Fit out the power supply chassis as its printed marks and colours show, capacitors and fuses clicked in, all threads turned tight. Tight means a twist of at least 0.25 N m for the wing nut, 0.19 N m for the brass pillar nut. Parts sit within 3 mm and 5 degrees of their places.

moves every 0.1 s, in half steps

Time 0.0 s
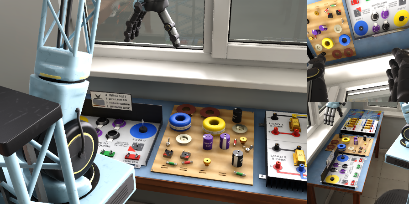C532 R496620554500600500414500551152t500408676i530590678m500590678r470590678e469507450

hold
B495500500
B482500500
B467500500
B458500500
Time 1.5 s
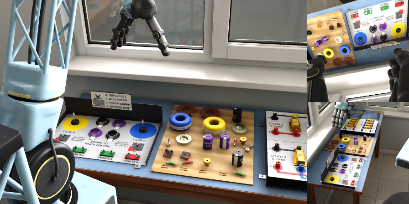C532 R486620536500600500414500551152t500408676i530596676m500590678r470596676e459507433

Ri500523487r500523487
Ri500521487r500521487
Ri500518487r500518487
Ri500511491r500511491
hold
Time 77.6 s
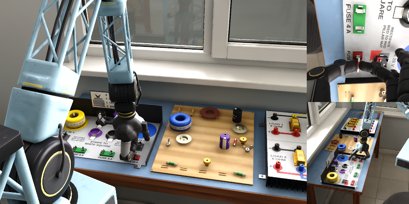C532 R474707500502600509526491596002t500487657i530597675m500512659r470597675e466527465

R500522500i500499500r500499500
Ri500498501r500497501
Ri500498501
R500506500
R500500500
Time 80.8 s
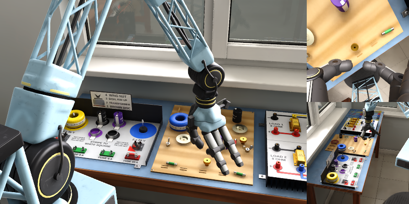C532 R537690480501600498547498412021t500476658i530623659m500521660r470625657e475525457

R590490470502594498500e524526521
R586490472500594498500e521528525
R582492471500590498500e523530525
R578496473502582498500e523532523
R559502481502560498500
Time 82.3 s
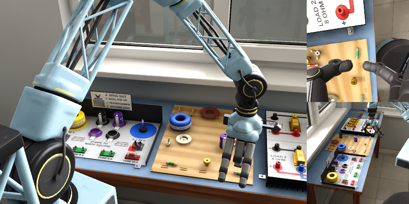C532 R563694472500600499457500410021t500476658i530623659m500521660r470625657e486538466

R500556500500498500500
R500558500
R500556498
R498548498
R498538500
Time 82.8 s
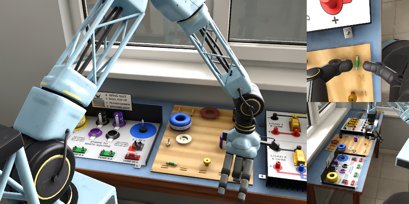C532 R563709472500600499458499409021t500476658i530623659m500521660r470625657e494546469

R500520500
R500506498
hold
hold
Rt500503500m500497500
Rt500505500m500495500
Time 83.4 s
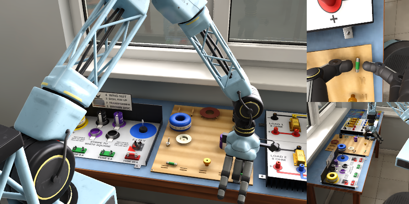C532 R563710472501600500458500409019t500478657i530623659m500520660r470625657e495548469

hold
Rm500496501
Rt500503501m500496501
Rm500496501
Rt500503500m500495500
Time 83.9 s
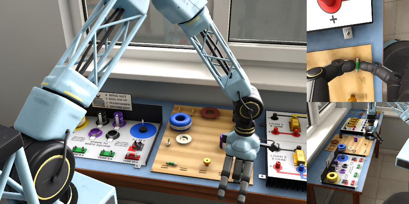C532 R563710472500600500458500409008t500482658i530623659m500513660r470625657e495548469

Rt500504500m500495500
Rt500504500m500495500
Rt500499500m500499500
Rt500501499i500499500m500496498r500497502
Ri500497503m500496497r500494505
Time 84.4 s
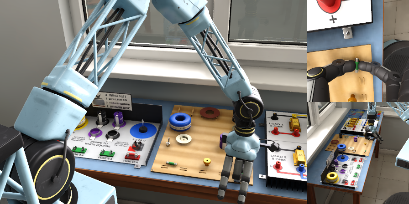C532 R563710471500600500458500409004t500483657i530621660m500511660r470623658e495548469

Rt500503499i500495504m500495498r500493506
Ri500497502r500492506
Ri500497502r500492506
Ri500495503r500493505
Ri500494504r500494504
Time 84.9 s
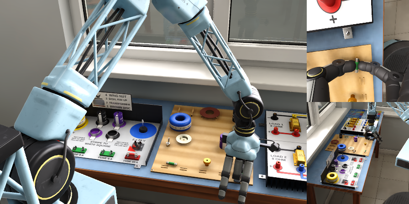C532 R563710472500600500458500409003t500484657i530614665m500510660r470612667e495548469

R500500500i500494504r500495503
R500498500i500495503
R500492500
R500488500
R498478500
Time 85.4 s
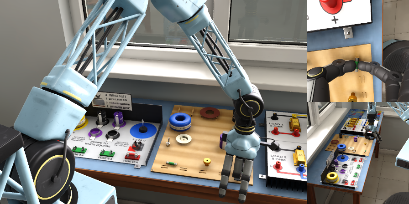C532 R563708472500600499458500409002t500484657i530608669m500510660r470608669e494547469

R496464502500496500500t500504498i500498501m500495497r500498501
R473452507500482500500i500496503m500494497r500495503
R439452519498458500500t500505498i500494504m500493496r500493504
R410464530498438500500i500493504r500493504
R393482536498426502500i500493504m500492496r500493504
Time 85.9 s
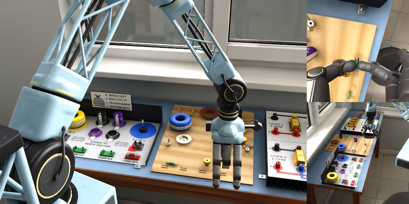C532 R548698476501600499492499400002t500484658i530601673m500510660r470601673e484535465

R387496535496422502500
R385500537496420500500i500495502r500495502
R383500538498422500500
R385500537498422502500
R385500535498420502500
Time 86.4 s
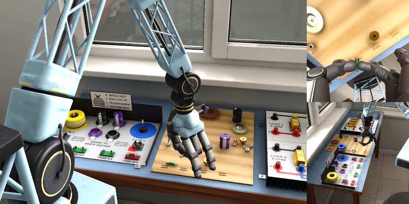C532 R516698486503600498563496423002t500484658i530595676m500510660r470595676e470527462

R385500537498420500500
R383500536498422500500
R383500536500422500500
R383500534500422500500
R385500535500422500500
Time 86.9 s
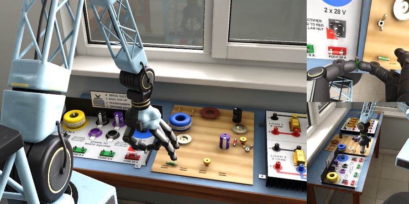C532 R484698495506600500599494488002t500484658i530595676m500510660r470595676e455522462

R383500536500420500500
R385500537500420500500
R385500535500422500500
R385500535500422500500
R383500534502422500500
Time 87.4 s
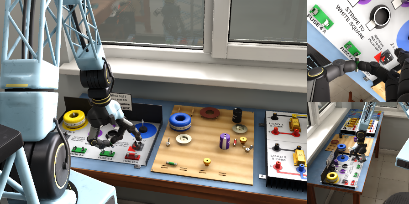C532 R452698505506600504580493560002t500484658i530595676m500510660r470595676e440521463

R385502535502420500500
R389504533502422500500
R394510532502428502500
R417520524502444502500
R454530515502468502500
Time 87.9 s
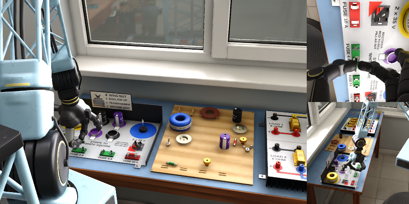C532 R425701513502600508528491596002t500484658i530595676m500510660r470595676e429523467

R481526506500486502500
R496512502500496500500
hold
hold
hold
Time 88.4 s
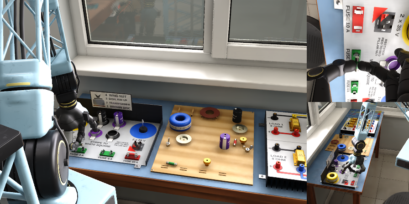C532 R424704514502600508525491597002t500484658i530595676m500510660r470595676e428526470

hold
R500506498500502500500
R500510498500504500500
R500510500
R500508500
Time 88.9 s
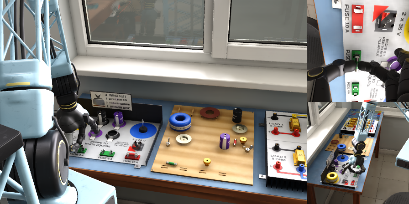C532 R424705514502600508526491596002t500484658i530595676m500510660r470595676e427527472

R500508500
R500506500
hold
hold
R500502500t500509495i500503499m500487493r500503499
R500498500t500513492m500480488
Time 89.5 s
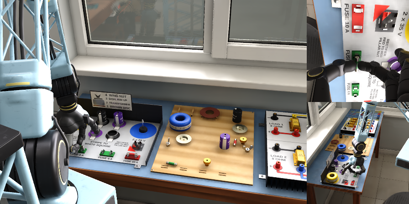C532 R424706514503600509526491596002t500484658i530597675m500510660r470597675e426528472

Rt500515491i500501500m500478486r500501500
R500500500t500516490i500498501m500477485r500498501
R500502500r500497501
R500506500i500498501r500497501
R500512500
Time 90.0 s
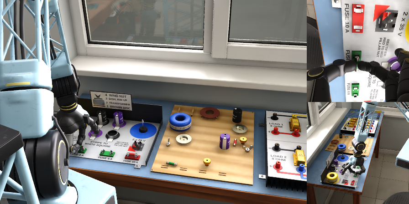C532 R424706514502600509526491596002t500485658i530596676m500510660r470597675e427528472

R500516500
R500522500
R500526500
R500524500
hold
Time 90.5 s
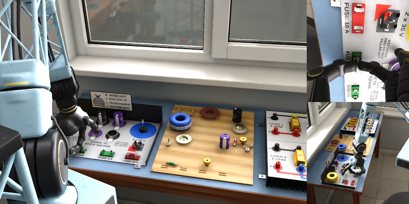C532 R424708514503599510526489596002t500485657i530595676m500510660r470601673e424529473

R500512500
R500504500
hold
hold
R500502500t500512494i500499500m500482489r500496502
R500500500t500504498i500499500m500493497r500499501
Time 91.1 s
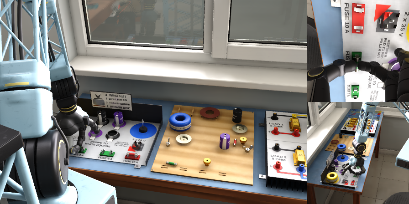C532 R424707514503599510526490596001t500485658i530595676m500509660r470601673e424528473

R500500500t500500499i500501500m500500499r500501500
Rt500499500i500501500m500501500r500500499
R500500500r500499500
Rt500498500m500502500
Rt500496500m500504500
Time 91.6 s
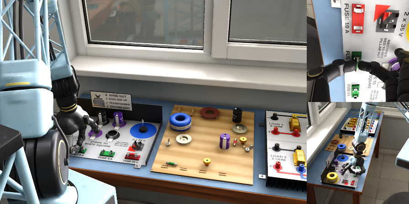C532 R424707514503600509526491596004t500484658i530596676m500510660r470601672e426528473

R502498500t500493500i500509495m500508500r500507496
R502488500t500492500i500517490m500510500r500510495
R500476500t500495500i500522486r500519488
R500466498t500499500i500518488r500516489e517476474
R500464498i500513490r500511491e519476472
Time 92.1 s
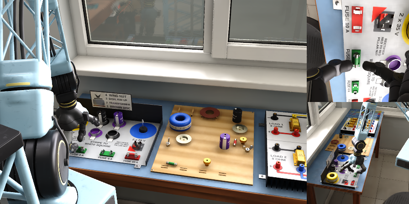C532 R424702514502600509526491596021t500476658i530617664m500521660r470618662e428525469

R500478500i500507494r500506495
Ri500504496
hold
hold
Rt500499500
Rt500492508i500501500m500508507
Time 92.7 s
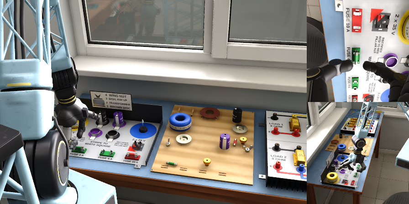C532 R424700514502600508526491596021t500477658i530624657m500521660r470625657e429523467

Rt500473518m500529518
Rt500449520m500547519
Rt500443511m500554510
Rt500457502
Rt500473496m500524497
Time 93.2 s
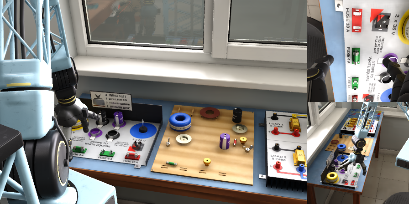C532 R424700514502600508526491596136t500420679i530625657m500579680r470625657e429523467

hold
hold
R514484500500494500500t500499499m500499499
R532468500500486500500t500504500m500494500
R559470497500474500500t500507500m500491500e558482473
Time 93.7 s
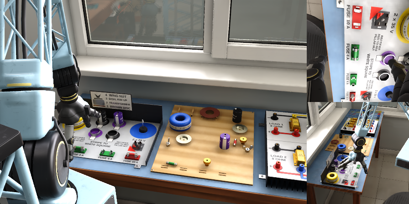C532 R427696514502600509521491597152t500410676i530625657m500587678r470625657e433521464

R581482496498466500500t500510500m500490500e567490480
R591490497498462502500t500510499m500490500e570496484
R595492497498460502500t500509499m500490500e568498486
R595494495498458500500t500507499m500490499e566502488
R597496497498458500500t500506500m500489500e562502487
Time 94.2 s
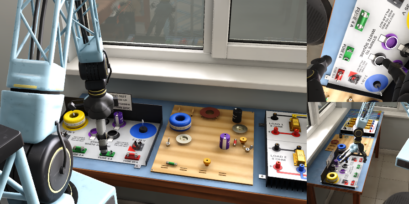C532 R451693513499600507485493599124t500424676i530625657m500571678r470625657e452519460

R599494498498458500500t500507500m500489500e556504487
R599494496498458498500t500508500m500489500e550504488
R597494495498458498500t500508500m500488500e554506486
R599494498498458500500t500508500m500488500e563510481
R603496496498456500500t500509500m500488500e571514478
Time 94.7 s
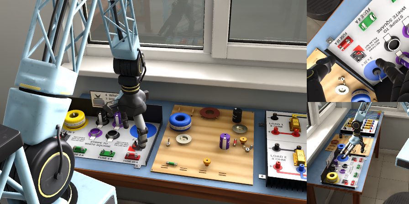C532 R478691512497600504448495585097t500433676i530625657m500553678r470625657e468521455

R605496496498454498500t500509500m500489500e576514475
R611494497498452498500t500509500m500489500e578516471
R621492496498448498500t500510500m500488500
R627494495500446498500t500510500m500495500
R627494495500446498500t500509500m500495500
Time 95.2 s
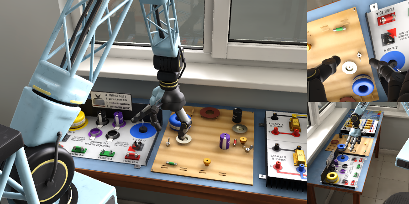C532 R510690511497600501414497551068t500446676i530625657m500538678r470625657e491527447

R627494495500446498500t500510500m500497500
R627492497500446496500t500511500
R625492497500446496500t500512500m500498500
R619496496500448496500t500501499m500496499
R609500495500452496500t500501499m500499500
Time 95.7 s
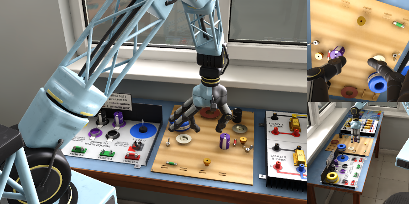C532 R544688510499600500400499502052t500459676i530625657m500534678r470625657e511536437

R579506497500466498500t500503499
R546508499500480498500t500502500m500499500
R520506500500490498500t500505500i500497502m500494499r500496503
R504502498500498498500t500501500i500500499m500501500r500500499
Ri500501499m500501500r500501499
